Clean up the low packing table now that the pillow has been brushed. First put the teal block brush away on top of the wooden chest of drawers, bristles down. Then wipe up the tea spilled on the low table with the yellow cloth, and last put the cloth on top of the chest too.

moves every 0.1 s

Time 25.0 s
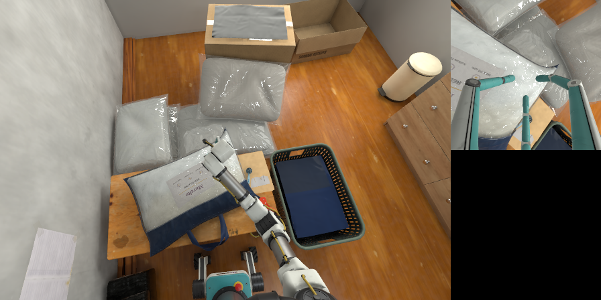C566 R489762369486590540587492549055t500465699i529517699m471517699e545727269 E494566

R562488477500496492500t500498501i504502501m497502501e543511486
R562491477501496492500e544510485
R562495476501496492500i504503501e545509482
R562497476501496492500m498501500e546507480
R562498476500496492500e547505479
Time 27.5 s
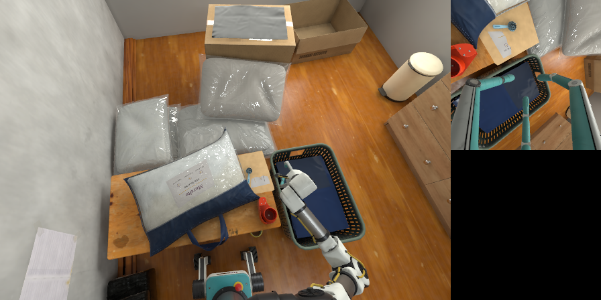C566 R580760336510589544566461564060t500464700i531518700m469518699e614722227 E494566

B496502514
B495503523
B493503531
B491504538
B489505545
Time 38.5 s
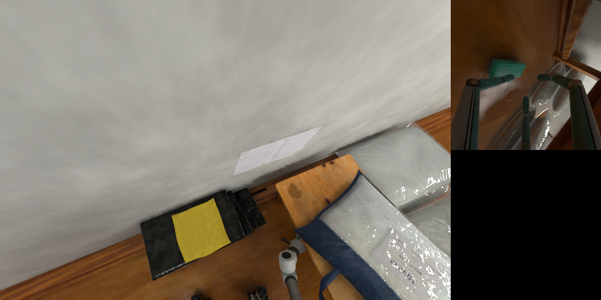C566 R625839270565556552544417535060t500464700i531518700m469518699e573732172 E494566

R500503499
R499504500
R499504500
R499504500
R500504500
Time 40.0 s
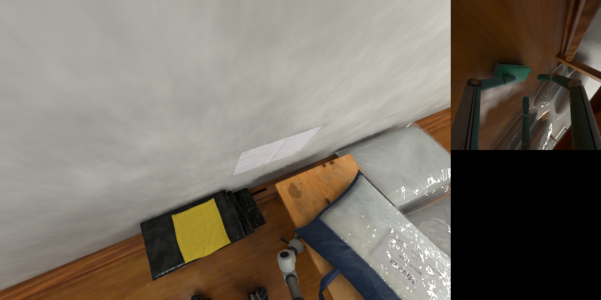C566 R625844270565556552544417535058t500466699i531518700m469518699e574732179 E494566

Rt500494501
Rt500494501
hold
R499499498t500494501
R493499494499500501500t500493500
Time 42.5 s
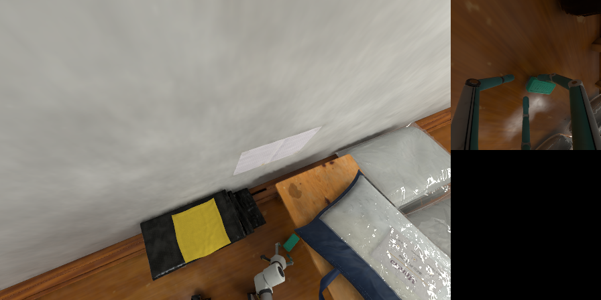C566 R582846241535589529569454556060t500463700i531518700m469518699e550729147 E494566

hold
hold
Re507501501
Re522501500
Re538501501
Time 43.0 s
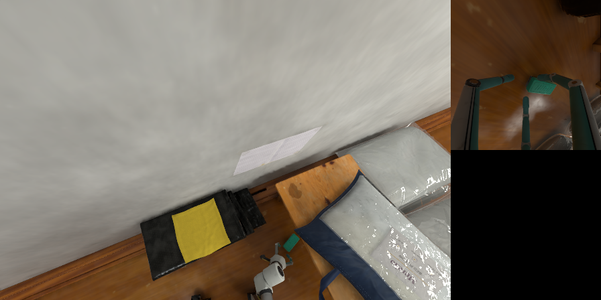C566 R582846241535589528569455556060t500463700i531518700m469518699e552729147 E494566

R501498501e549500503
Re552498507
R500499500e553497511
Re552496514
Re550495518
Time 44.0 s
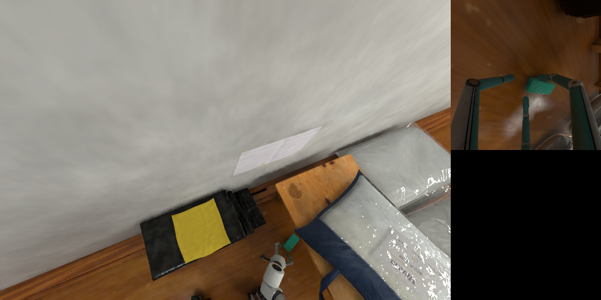C566 R582846241536589529569454556060t500463700i531518700m469518699e592725159 E494566

Re534489535
Re531489536
Re527489538
Re524489538
R505494504500498499500e521488532
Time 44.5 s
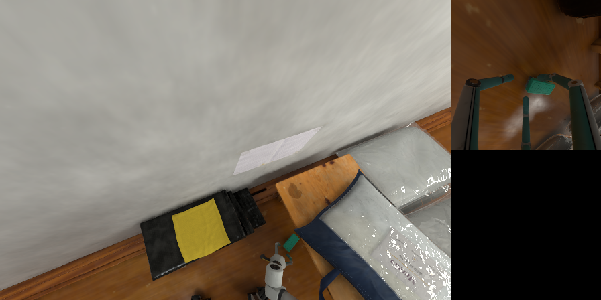C566 R582846241535589529569454556060t500463700i531518700m469518699e604720173 E494566

R511489511502495498500e518489522
R520487518503494496500e515490513
R527488521504494495500e513491509
R532492523505496495500e509493508
R536496521505498495500e507495507
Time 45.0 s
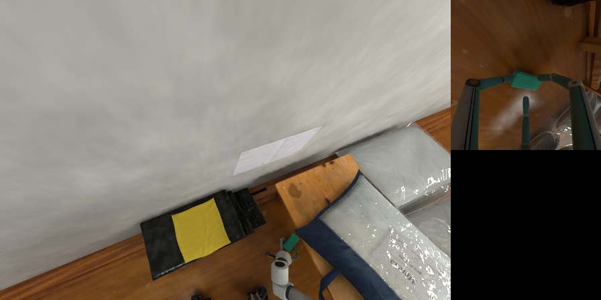C566 R592842249538585536562448558060t500463700i531518700m469518699e611716180 E494566

R534500519505499495500
R529502516505499495500
R522504512
R513507507502500498500
R507509503
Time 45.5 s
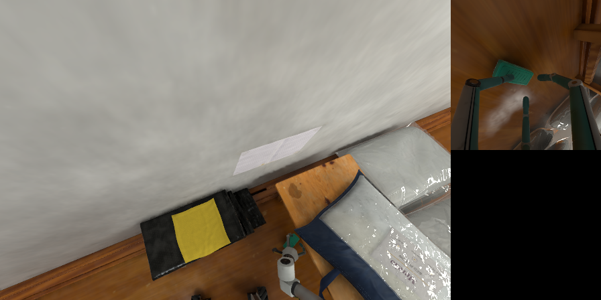C566 R602844255542581540559442556060t500463700i531518700m469518699e611716182 E494566

R502511501
R497508496
R491505490
R485502485
R482501481
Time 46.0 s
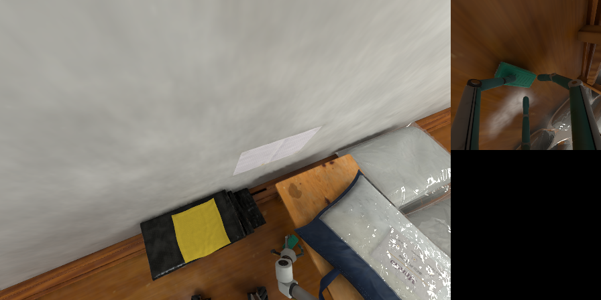C566 R600847252543581540559441556057t500468699i531518700m469518699e608718181 E494566

R481500481t500494501e495503494
R481500480t500493501
R482500480t500492501
R481500480t500492501
R481500480t500491501
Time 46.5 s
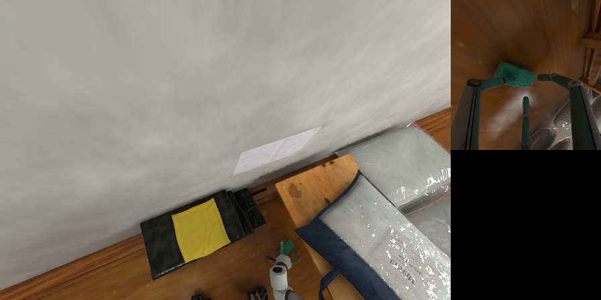C566 R592847245543581540559441556057t500467699i531518700m469518699e607719178 E494566

R480500480t500491501
R482500481t500490501
R485500484
R489497488t500483501i505503500m495503500
R493491492499500501500t500476501i510505500m490506500
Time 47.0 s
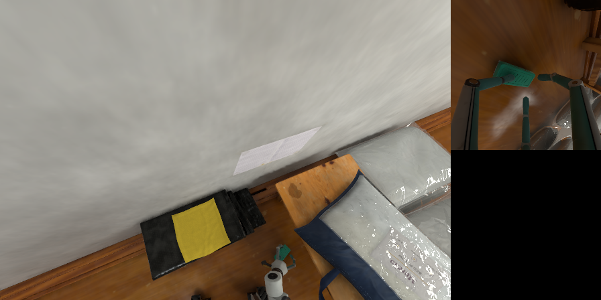C566 R586846239542581540559441556064t500462699i534520700m466520699e605720174 E494566

R495490494496499504500t500473500i511506500m489506500e513493501
R496492494493499507500t500476500m493504500e518489504
R495495494490499510500e520487507
R493497493488499512500e520486508
R493497493487498513500t500495500e521485510
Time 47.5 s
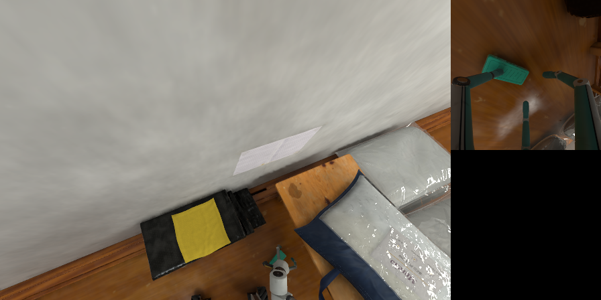C566 R584844236532590530564456563096t500436699i543525700m458525699e612715175 E494566

R493496493486498514500t500503500
R493495493487498513500t500512500
R493496494488499512500t500513500
R494497495491499510500t500510500
R496498497493499507500
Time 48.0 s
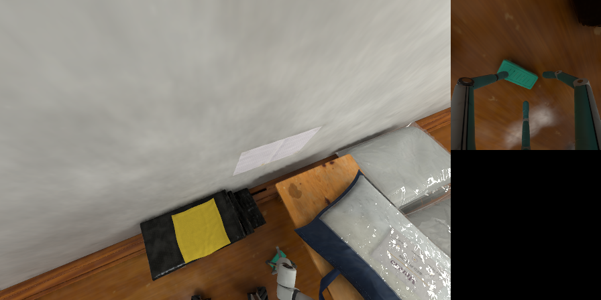C566 R580843232515598515569479570086t500450699i543525700m457525699e619709179 E494566

R498498498
R499498499498500502500
hold
hold
hold
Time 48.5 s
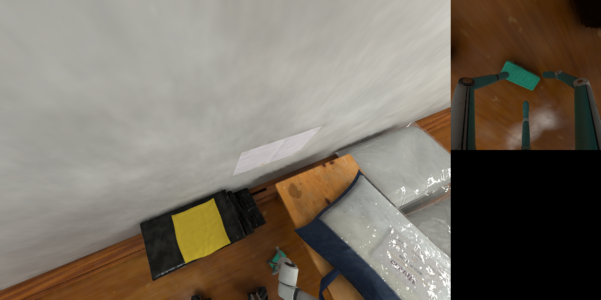C566 R579843231512598513569483570086t500450699i543525700m457525699e621708180 E494566

R493503492498499502500
R487507485496499504500
R483512481495499506500
R485515483496499505500
R489519488497500504500
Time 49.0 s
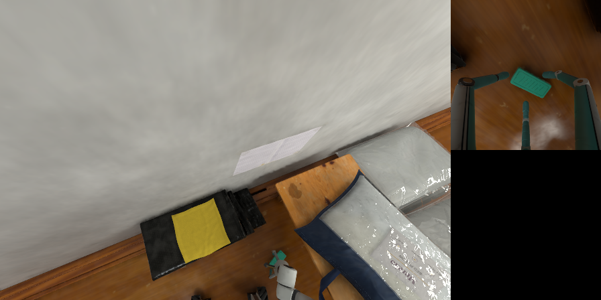C566 R574848225506600508569490572086t500450699i543525700m457525699e619709179 E494566

R494521493e487511504
R497521497
R500518499
R500512499
hold
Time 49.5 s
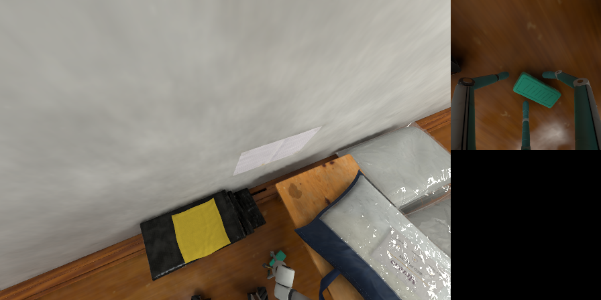C566 R573855224505600506569492572086t500450699i543525700m457525699e614713180 E494566

hold
hold
Rt500503500i498499500m502499500
Rt500508500i493496500m507496500
Rt500512500i490494500m510494500
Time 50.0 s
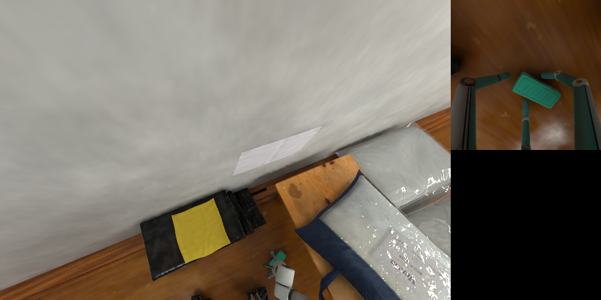C566 R573856224505600507569492572076t500456699i539522700m462522699e614714180 E494566

Rt500512500i490494500m510494500
Rt500512500i489494500m510494500
Rt500501500i497499500m502499500
Rt500507499i490495498m509495498
Rt500512497i484491495m516491495
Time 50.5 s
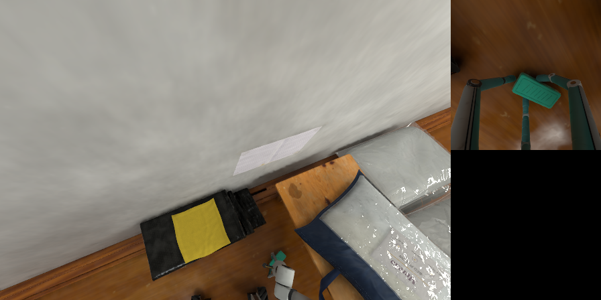C566 R573856224505600507569492572051t500469699i528516699m471516699e614714180 E494566

Rt500517496i478488494m522488494
Ri479489494
hold
Rm521490494
hold
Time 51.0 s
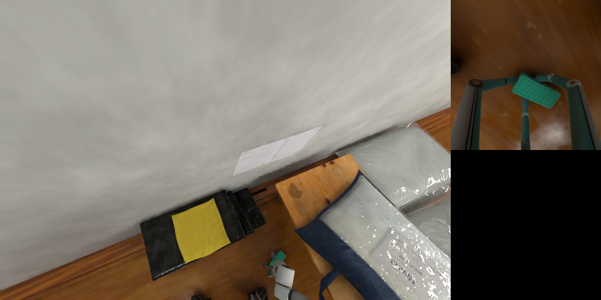C566 R573856224505600507569492572048t500472698i528515699m472515699e614714180 E494566

Ri479490494
hold
hold
R500497501e496501497
R499491503e492500487
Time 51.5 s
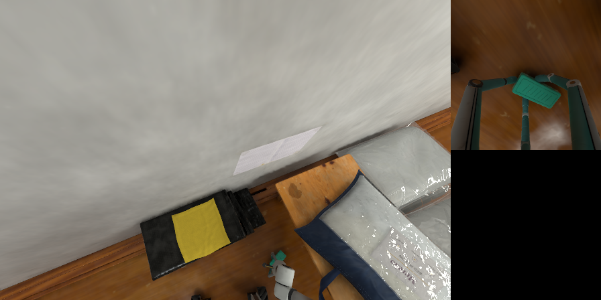C566 R573856225505600507569492572048t500472698i528515699m472515699e614714180 E494566

R499483505501500500500e487496477
R499475505e485490471
R500467504502500499500e485485469
R500465502e485483471
R500467501i478491494m522491494e486482476
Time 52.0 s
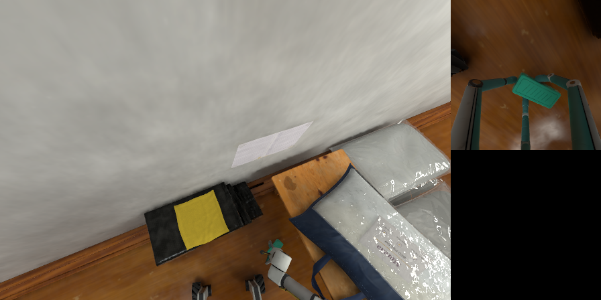C566 R571858243505600508569491572048t500472698i528515699m472515699e607724185 E494566

R501471500e486482481
R500473500e486482484
R501473499e486482485
R500473498e485482486
R500473498e485481485
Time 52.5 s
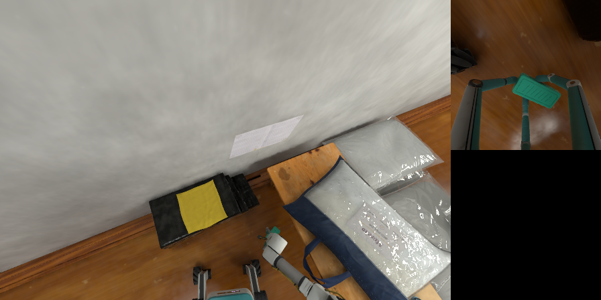C566 R569863262505600508569491572048t500472698i527515699m472515699e600732196 E494566

R499473498e484481486
R500474496e482482486
R500475496499500500500e480482485
R500479494e476484486
R501485494499500499500t500511498i477492494e474488488
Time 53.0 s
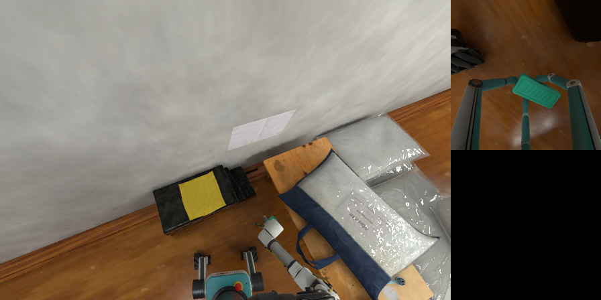C566 R567869279505600508569491572048t500472698i527515699m472515699e590739208 E494566

R500493494499500499500e477495490
Re486500495
R500499498
Rm523492494
hold
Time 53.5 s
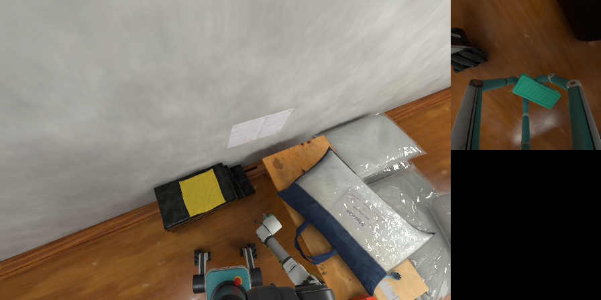C566 R567871281505600507569491572048t500473698i527516699m472516699e584741209 E494566

hold
R497486501
R494474501501500501500
R491457500502500502500
R488446500503501502500
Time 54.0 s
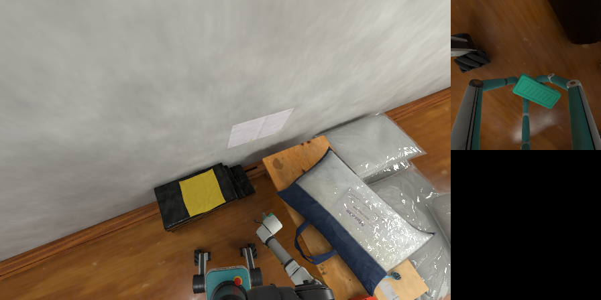C566 R565862282504600508569491572048t500473698i527516699m472516699e587740206 E494566

R486437501503501502500
R485433503503502502500
R486431505503501502500e519488485
R487431507503501502500e518489490
R490431511504501501500e516490495
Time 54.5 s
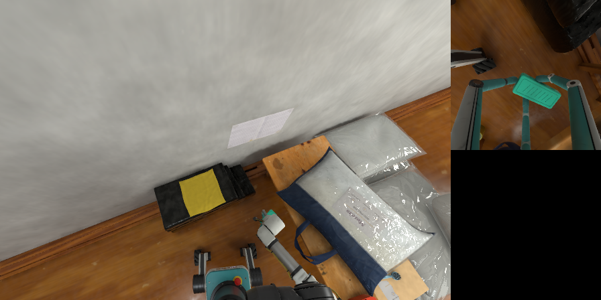C566 R559834284501599513571490570048t500473698i527516699m472516699e595735197 E494566

R491432515504501501500e512493499
R494432519504501500500e511495504
R496434522504501500500e510497510
R502436526505501500500t500510498i476492494m524492494
R508438531505501500500
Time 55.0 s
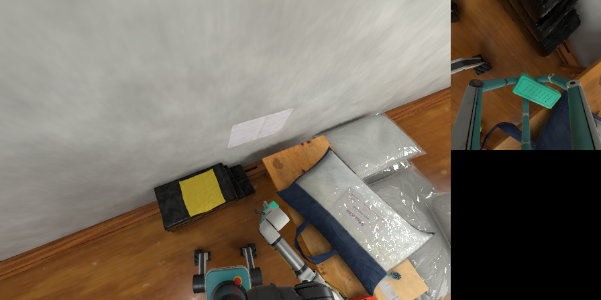C566 R557807294501598519572486568048t500473698i527516699m472516699e599733199 E494566

R514442535505501499500
R519445538505501498500
R524449540505501497500e514495533
R528452541505501497500
R530454542504501497500
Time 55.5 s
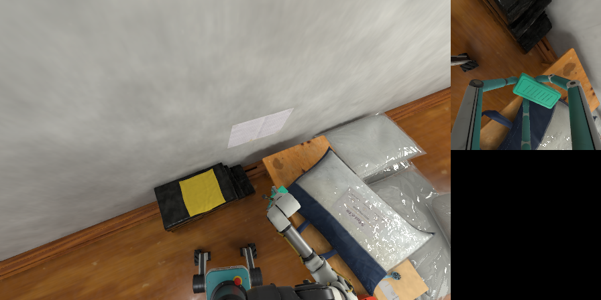C566 R567785310504596526572479566048t500473698i527517699m472517699e604731210 E494566

R531455541504501497500
R533453540505502497500
R534452537505501497500
R535450534505501497500
R536449530504500496500e520481528
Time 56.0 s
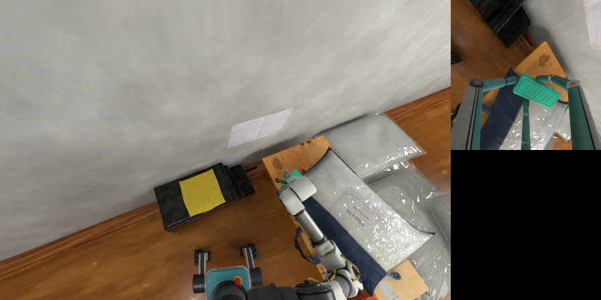C566 R581765327508594532573472563048t500473698i527517699m472517699e610727223 E494566

R537447526503499496500
R537445522502498495500
R537444518502497495500t500508498i476492493m524492493e525472523
R538443515502497494500e537457519
R538442513501497494500e547441513
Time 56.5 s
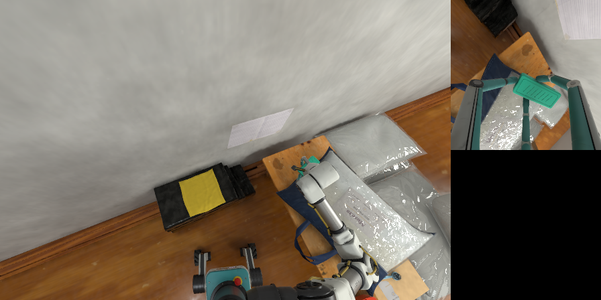C566 R598743336514593535568465564048t500473698i527517699m472517699e620715233 E494566

R539441512501497495500e549431509
R538442511501497495500e542433506
R538443511501497495500e531446505
R538442512502499496500e525448505
R538442512502501497500e521449504
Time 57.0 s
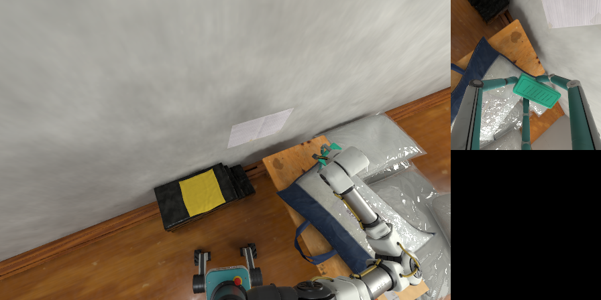C566 R614719341519591537563460566048t500473698i527517699m472517699e636690237 E494566

R538441511502503498500e517453505
R538442511501504499500e515450504
R538442511501505499500e512450505
R539442511502505499500e508456507
R537444510502505499500
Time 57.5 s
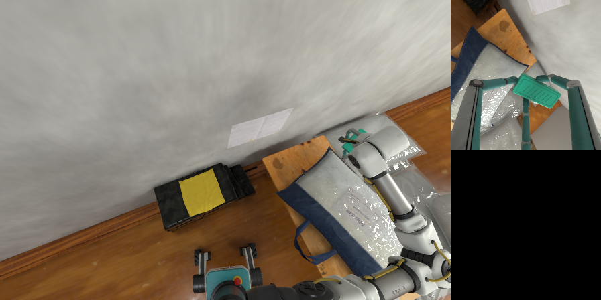C566 R631696347523590538567457561048t500473698i527517699m472517699e643668240 E494566

R534449510502505500500
R528457509501504499500
R521467506501503499500e496496515
R512479503t500507498m525493493e498496508
Re500496502
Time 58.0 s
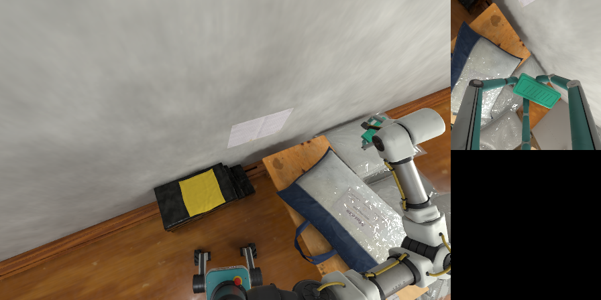C566 R642681350525589537569457558048t500473698i527517699m472517699e641664246 E494566

hold
hold
hold
Rt500507499i476493494m524493494
hold
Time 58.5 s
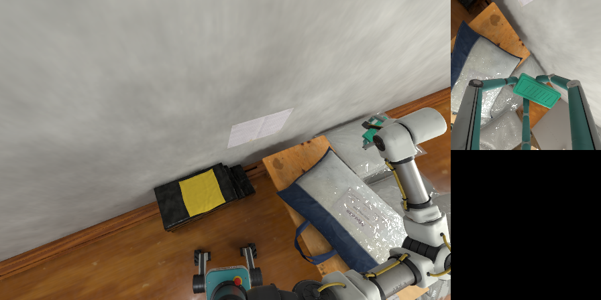C566 R642681350525589538569456557048t500473698i527517699m472517699e641663246 E494566

hold
Ri476493493 B497498495
B491495486
B483490475
B476486465
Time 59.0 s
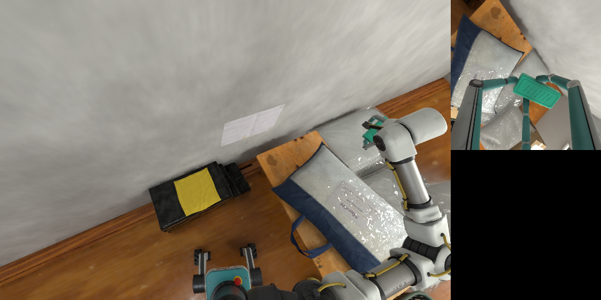C566 R643680350525589538569456557048t500473698i527517699m472517699e642663248 E494566

B470483455
B464481446
B459479438
B454477432
B450475426
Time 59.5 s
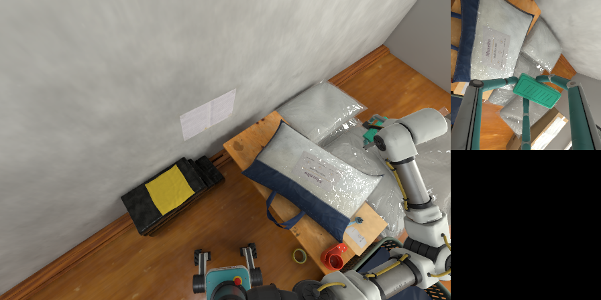C566 R642681350525589538569456557048t500473698i527517699m472517699e639663251 E494566

B447473421
B445472418
B444472417
B444472417
Rt500506499i475494493 B445473418
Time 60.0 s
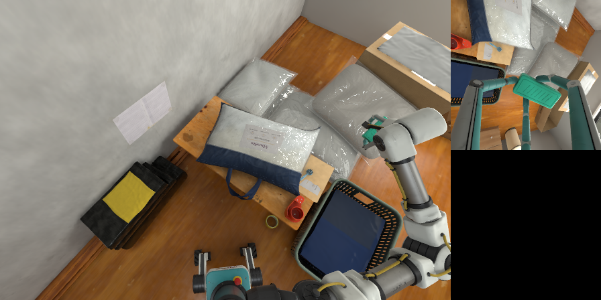C566 R641681350525589538569456557048t500473698i527517699m472517699e637663252 E494566

B447474421
Ri476494493 B450475425
B454476431
B459478437
B464481445
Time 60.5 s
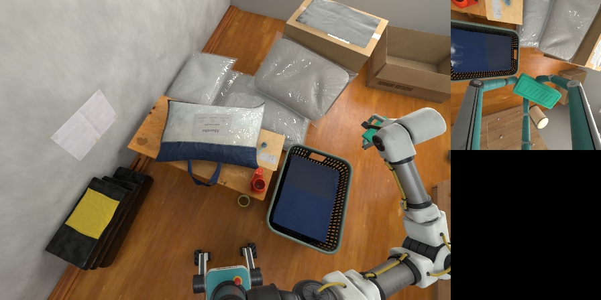C566 R640681350525589538569456557048t500473698i527517699m472517699e637663250 E494566

B469484454
B476487463
B483490473
B490494484
B496497493
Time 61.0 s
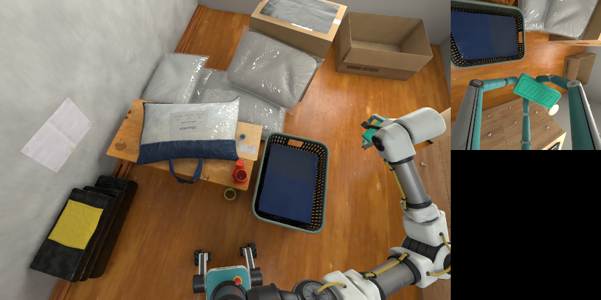C566 R640681350525589538569456557048t500473698i527517699m472517699e639663247 E494566

B500494493
Rm525494493 B502487485
B502479474
B501470463
B501463454
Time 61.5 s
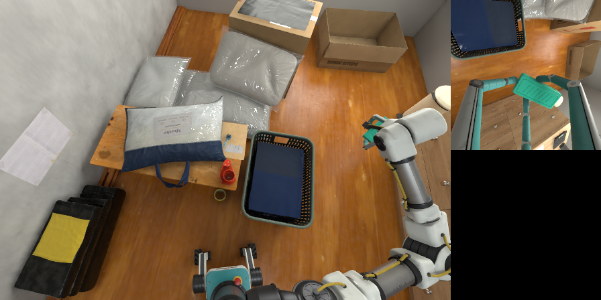C566 R644680350525589538569456557048t500473698i527517699m472517699e642663247 E494566

B501456445
B500451437
R499498498 B500446431
B500443426
B499439421
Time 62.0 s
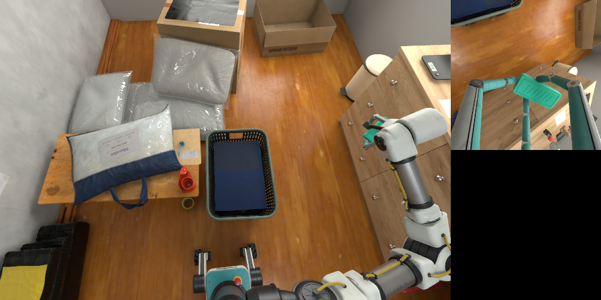C566 R643681350525589538569456557048t500473698i527517699m472517699e638663248 E494566

Rt500505499 B499437418
B499435417
B499435417
B499436418
B499439421
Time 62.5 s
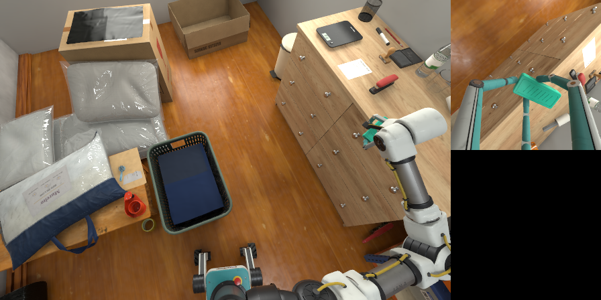C566 R642681350525589538569457557048t500473698i527517699m472517699e636663248 E494566

B499442425
B500447431
B500452438
B500458446
B501464454
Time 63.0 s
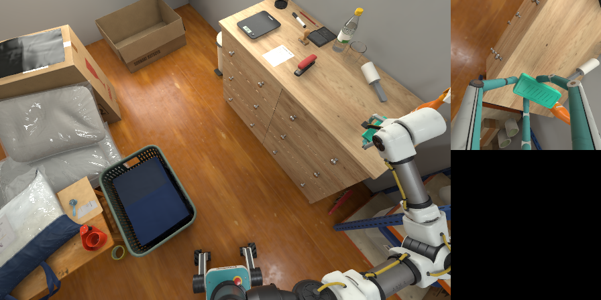C566 R640681350525589538569456557048t500473698i527517699m472517699e637663248 E494566

Rm525493493 B501472463
B501479473
B500488484
hold
hold
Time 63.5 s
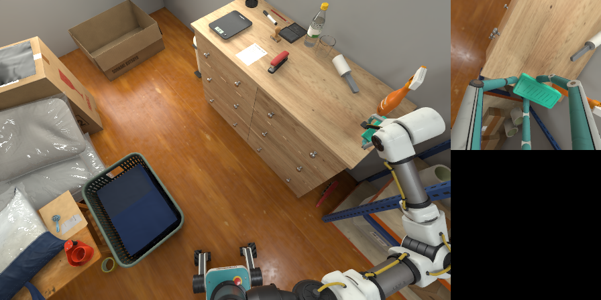C566 R639681350525589538569456557048t500473698i527517699m472517699e639663246 E494566

hold
hold
hold
R498503506497499502500
R492506515494497504500e487511530
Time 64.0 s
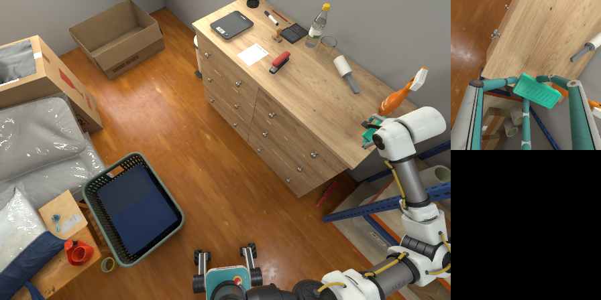C566 R641681351524590536569458558048t500473698i527517699m472517699e641664247 E494566

R485512526489495506500e478509548
R481515534486494507500e473501556
R478515537484493508500e469492559
R478515537484493509500e467486557
R481514531486494508500e471482546
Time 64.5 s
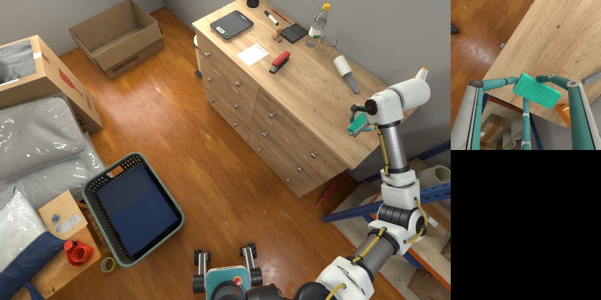C566 R633689363510598517567481571048t500473698i527517699m472517699e630664268 E494566

R484514524489495506500e476483535
R487516519e484489522
R489519517e489497514
R490521513
R492519510
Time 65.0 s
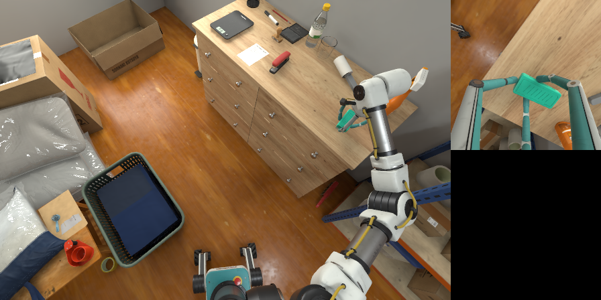C566 R628697371506599510565489575048t500473698i527517699m472517699e623660278 E494566

R495513505
hold
hold
hold
hold
